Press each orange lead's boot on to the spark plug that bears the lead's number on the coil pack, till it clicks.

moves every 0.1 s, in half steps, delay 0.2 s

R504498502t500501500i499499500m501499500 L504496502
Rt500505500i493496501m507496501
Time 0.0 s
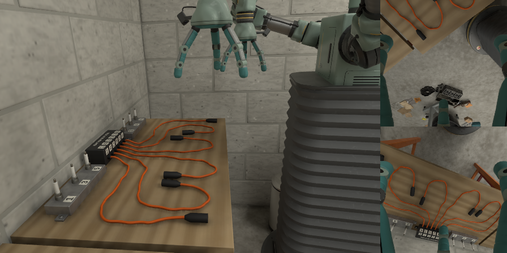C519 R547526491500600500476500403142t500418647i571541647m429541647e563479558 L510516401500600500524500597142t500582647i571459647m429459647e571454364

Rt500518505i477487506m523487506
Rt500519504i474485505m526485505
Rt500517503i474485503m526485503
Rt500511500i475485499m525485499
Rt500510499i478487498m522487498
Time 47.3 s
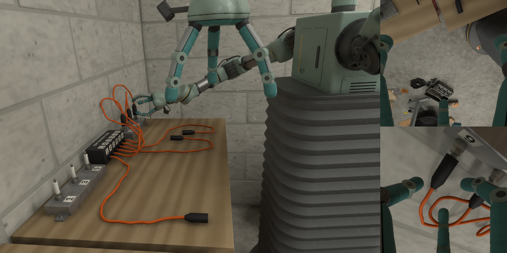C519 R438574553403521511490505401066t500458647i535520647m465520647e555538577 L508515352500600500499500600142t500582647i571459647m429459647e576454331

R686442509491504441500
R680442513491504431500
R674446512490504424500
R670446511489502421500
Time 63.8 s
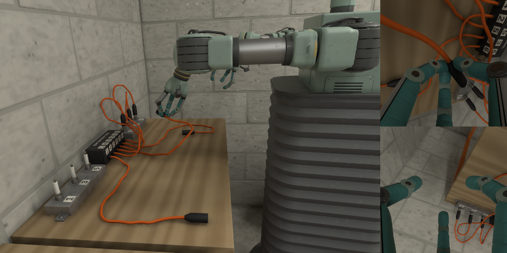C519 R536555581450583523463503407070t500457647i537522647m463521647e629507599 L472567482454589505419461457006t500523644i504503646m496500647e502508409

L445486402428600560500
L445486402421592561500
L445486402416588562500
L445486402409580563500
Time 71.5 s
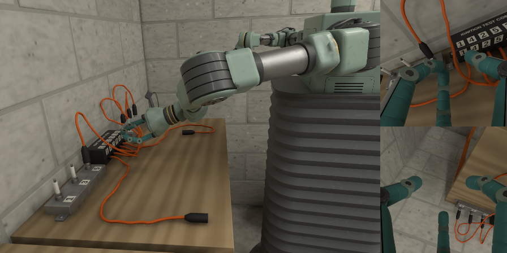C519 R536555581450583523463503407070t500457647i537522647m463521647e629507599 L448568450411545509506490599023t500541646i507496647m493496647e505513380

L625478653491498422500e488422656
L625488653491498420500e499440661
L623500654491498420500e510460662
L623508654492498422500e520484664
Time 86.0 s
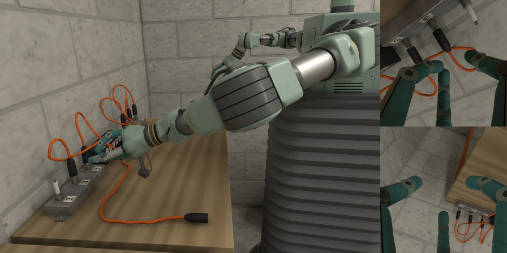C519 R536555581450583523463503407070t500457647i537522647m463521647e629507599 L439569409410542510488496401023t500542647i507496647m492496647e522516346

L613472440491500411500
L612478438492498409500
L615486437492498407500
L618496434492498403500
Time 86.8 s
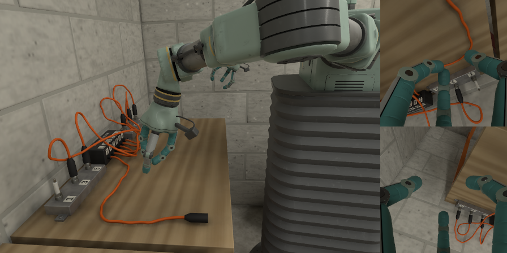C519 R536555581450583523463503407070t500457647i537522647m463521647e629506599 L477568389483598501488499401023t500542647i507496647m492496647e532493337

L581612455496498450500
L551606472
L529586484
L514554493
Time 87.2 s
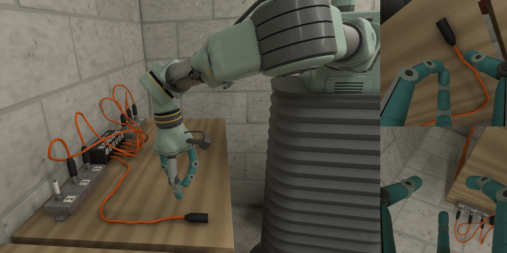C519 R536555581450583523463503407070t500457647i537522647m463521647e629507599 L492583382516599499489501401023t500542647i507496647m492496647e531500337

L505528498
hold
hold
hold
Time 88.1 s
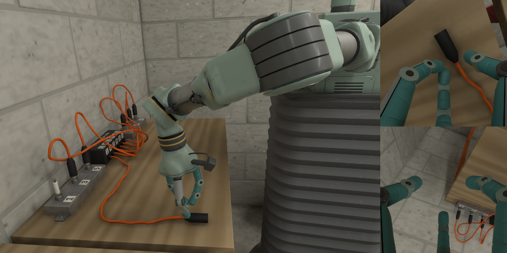C519 R536555581450583523463503407070t500457647i537522647m463521647e629507599 L493592381517599499489500401019t500538647i506497648m493497648e530504337

L502528501t500495500
L503516499t500495500
L503508499t500494500
Lt500497500
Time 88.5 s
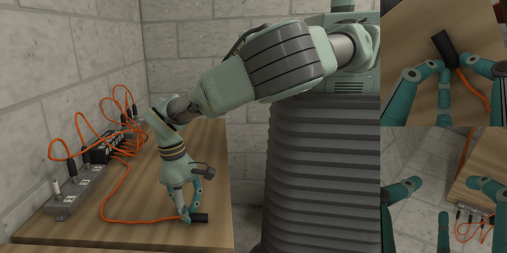C519 R536555581450583523463503407070t500457647i537522647m463521647e629507599 L493597381518598498490500401015t500532647i506497648m493498648e528507339

Lt500496498i492504495m510504495
Lt500491497i486508491m515507491
Lt500487495i480511486m521510485
Lm520509486
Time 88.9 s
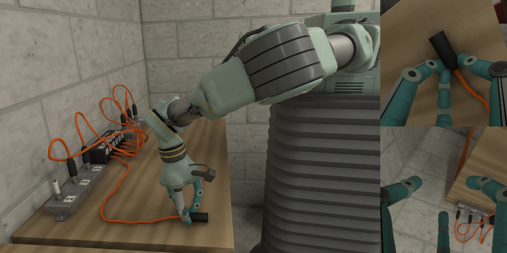C519 R536555581450583523463503407070t500457647i537522647m463521647e629507599 L493598381517598498490500401011t500529646i506498647m495500647e528507339

Lt500488495i479510486
Lm520507487
Lt500490497i482509489m518506489
hold
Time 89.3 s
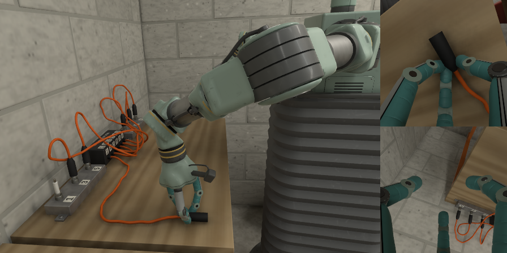C519 R536555581450583523463503407070t500457647i537522647m463521647e629507599 L493598381517598498490500401009t500527645i505499647m495502646e528507339

Lt500491497
Lt500490497m519506489
L501494498t500487495i478511485m522508485
L501476498t500479490i469516474m531513474
L500452500t500476488i466517469m534515470
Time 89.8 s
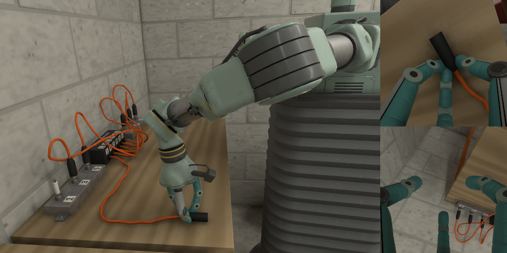C519 R536555581450583523463503407070t500457647i537522647m463521647e629507599 L493598381517598498490500401008t500526646i505499647m495502647e528507339

L492408503500500504500i466517469m534515469
L478370506501500512500
L447348512504502535500
L418352519508500562500e536452472
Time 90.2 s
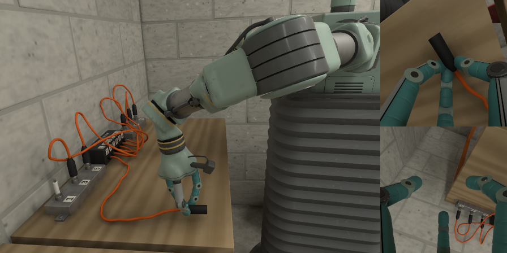C519 R536555581450583523463503407070t500457647i537522647m463521647e629507599 L492588381516599498490500401007t500524645i504500647m495503646e530502337

L393384525510500587500e540476467
L381416527511500601500t500476488i465518467m536515467
L378444530513500606500t500471483i461520458m540517458
L381458529513500604500t500468480i459521452m543518452e520546480
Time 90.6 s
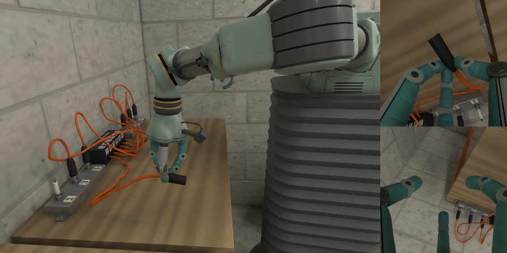C519 R536555581450583523463503407070t500457647i537522647m463521647e629507599 L476569384479598502490500401007t500524645i504500647m495503646e536497332

Re496498500 L384468530513502600500t500468481e512568488
Re496496500 L389472530512502597500i459521453e502584496
L391478529514502593500m542518453e495598507
L392482527512502593500e488608517
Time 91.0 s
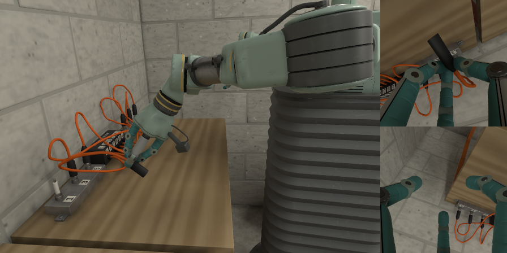C519 R536555581450583523463503407070t500457647i537522647m463521647e629507599 L456563389433574507490500401006t500523644i504500646m495504646e538505330

L385486528512502588500e479620532
L363490530511502579500e458624560
L343500530509500565500e439612585
L338514527505500544500e428586600
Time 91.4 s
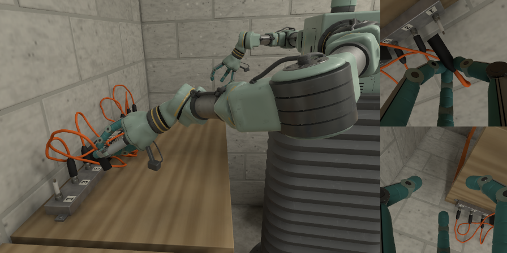C519 R536555581450583523463503407070t500457647i537522647m463521647e629507599 L437558393407536511489501401006t500523644i504500646m495504646e536521333

L355526522e427560601
L392534516e443542584
L435534509e463530560
L470526504
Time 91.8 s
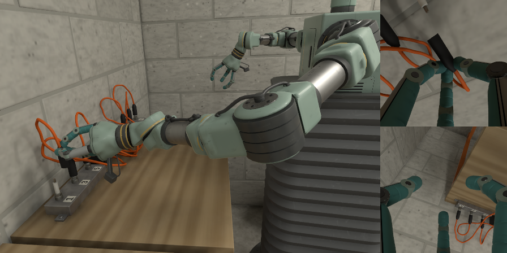C519 R536555581450583523463503407070t500457647i537522647m463521647e629507599 L414560397402517512488501401006t500523644i504500646m495504646e526532347

Lt500473485i462520459m540517459
Lt500478489i466517468m535514468
Lt500479490i467517470m534514470
L500500500
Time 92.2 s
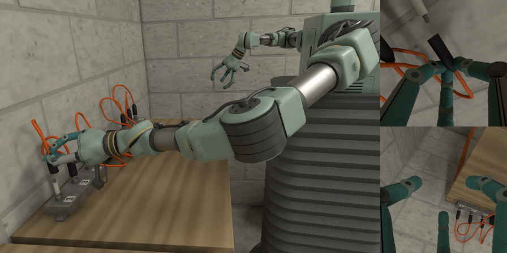C519 R536555581450583523463503407070t500457647i537522647m463521647e629507599 L410564397402517511489501401006t500523644i504500647m495504646e523534351

hold
Lt500478489i467517469
L503500499499500502500
L503508499492502503500
L501516498488502503500
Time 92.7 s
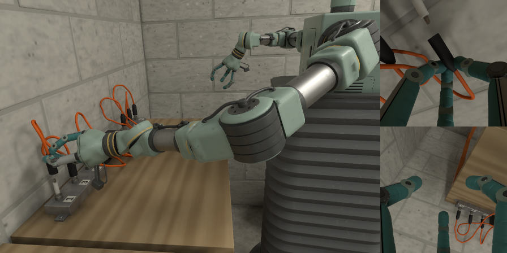C519 R536555581450583523463503407070t500457647i537522647m463521647e629507599 L410564397402517511489501401007t500524645i504500647m495504646e523534351

L501520498488502503500
L501522498
L503524499
L502524501
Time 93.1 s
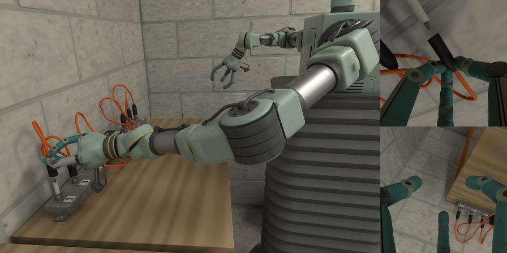C519 R536555581450583523463503407070t500457647i537522647m463521647e629507599 L410566397402516511488496401007t500524645i504500647m495504646e523536352

L503528499m535514469
L503530499
L503532499
L502534501
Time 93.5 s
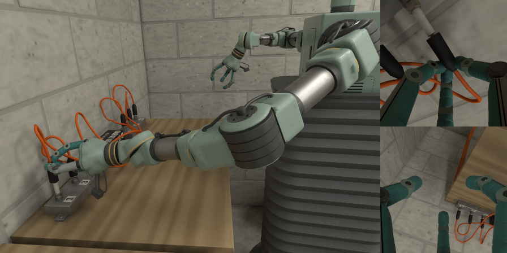C519 R536555581450583523463503407070t500457647i537522647m463521647e629507599 L410571397402516511488495401007t500525645i504499647m495502647e524539353

L504536500t500476488i466519467m536515467
L506544501t500472485i464521462m539517461
L506544501t500469482i461522456m542519455
L508550501t500467480i460524452m543520451
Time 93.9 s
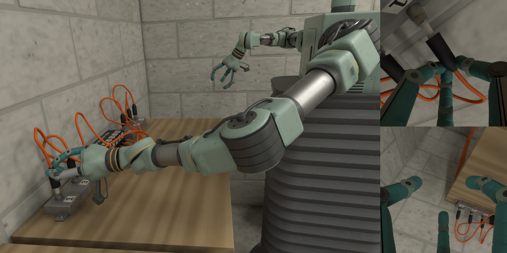C519 R537555581450583523463503407070t500457647i537522647m463521647e629507599 L410575397402515511488494401007t500526645i503498647m495502647e524542355

L508552501
L508554501
L506546501t500466480i462522453
hold
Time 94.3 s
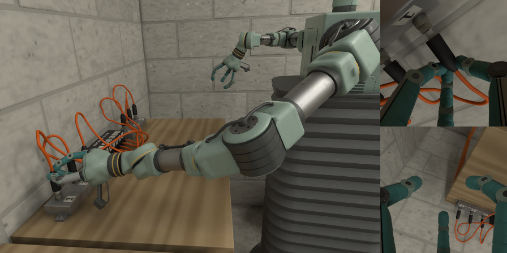C519 R537555581450583523463503407070t500457647i537522647m463521647e628507599 L410577397401514511488493401007t500526645i501499646m493503647e524545357

hold
hold
L504528502i463524454
L504514502
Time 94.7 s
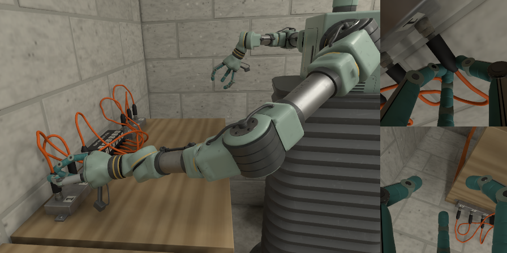C519 R537555581450583523463503407070t500457647i537522647m463521647e628507599 L410577397401513510488492401008t500526645i499498646m493503647e524546357

L501500503e494480493
L499488502
L499488502
L499488502
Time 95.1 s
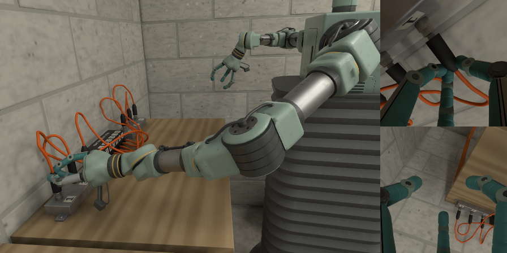C519 R536555581450583523463503407070t500457647i537522647m463521647e628507599 L410577397402515511488493401008t500526645i500498646m493504647e524543356

hold
hold
hold
hold
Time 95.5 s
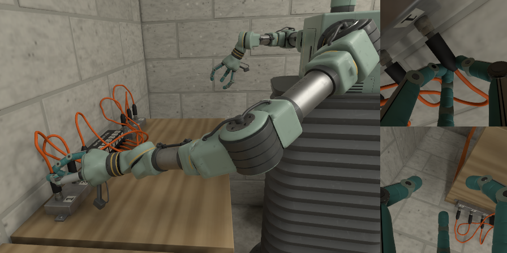C519 R536555581450583523463503407070t500457647i537522647m463521647e629507599 L410577397402516511488494401007t500526645i500498646m494504647e524542355

Lt500484492i475517474m534512471
Lt500520499i507498501m500492499
Lt500522499
Lt500523499m499492500
Lt500508501
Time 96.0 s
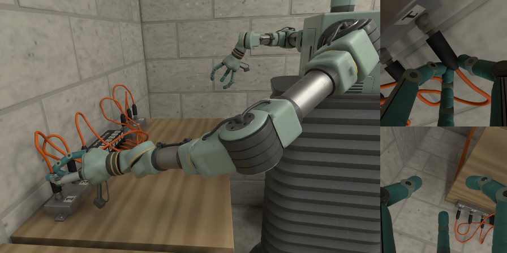C519 R536555581450583523463503407070t500457647i537522647m463521647e629507599 L410576397402516511488495401020t500540644i506496647m494501646e524542355

Lt500496502
Lt500492502
hold
Lt500497501
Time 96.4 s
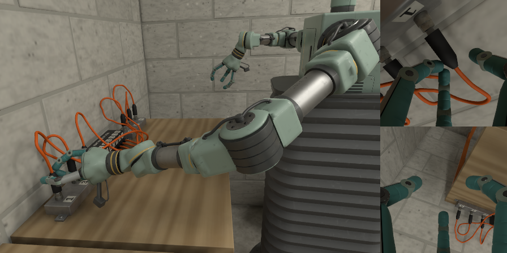C519 R536555581450583523463503407070t500457647i537522647m463521647e629507599 L410576397402516511488495401025t500544646i507496647m492497647e524542355

hold
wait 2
L519494497t500488500i512493500m488492500
L541490496t500496500i525486500m475485500
L581480494t500505500i528484500m472483500
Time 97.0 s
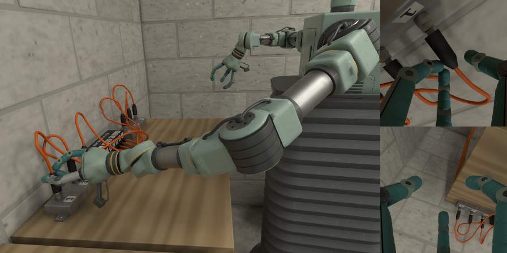C519 R536555581450583523463503407070t500457647i537522647m463521647e629507599 L410576397402516511488495401023t500541647i508495647m492496647e524542355

L616468489501500498500
L642450485500500489500
L653436484498500480500e562430403
L646426485496500474500
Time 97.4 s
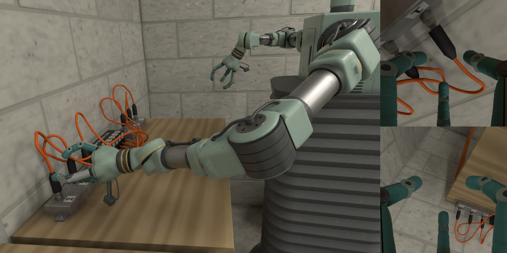C519 R536555581450583523463503407070t500457647i537522647m463521647e629507599 L421573396402517511488495401066t500542647i535480647m465480647e531539344

L632428488495500472500
L602442490496502479500
L573458493497502486500
L542474494
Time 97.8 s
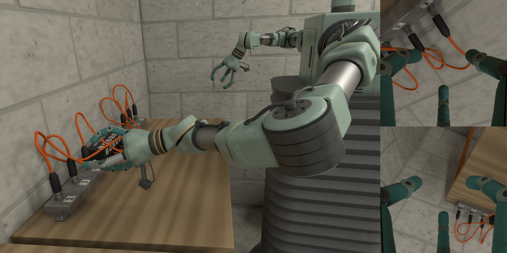C519 R536555581450583523463503407070t500457647i537522647m463521647e629507599 L443563394405529511488495401070t500543647i537479647m463478647e540527332

hold
hold
hold
hold
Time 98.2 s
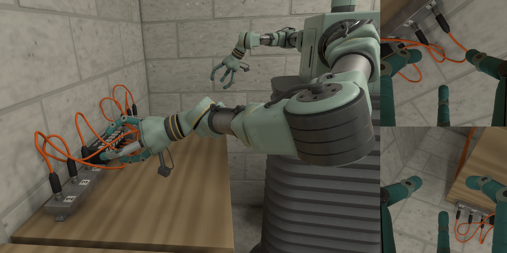C519 R536555581450583523463503407070t500457647i537522647m463521647e629507599 L450560394406533511486495401070t500543647i537479647m463478647e542525329

hold
hold
hold
L503498499
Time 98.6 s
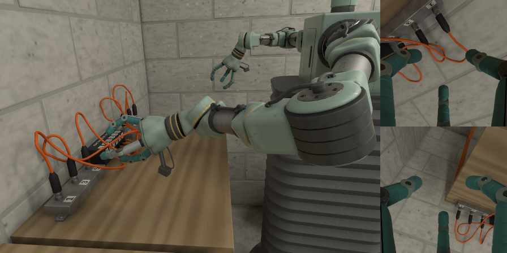C519 R536555581450583523463503407070t500457647i537522647m463521647e629507599 L450559394406533511486495401070t500543647i537479647m463478647e542525329

hold
hold
hold
hold
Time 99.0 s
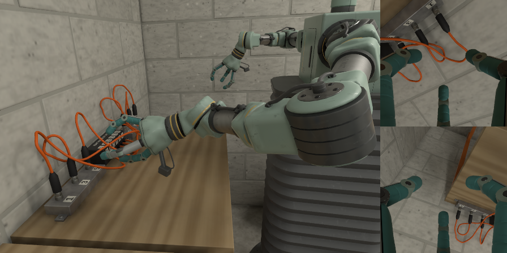C519 R536555581450583523463503407070t500457647i537522647m463521647e629507599 L450559394406533511486495401070t500543647i537479647m463478647e542525329

done
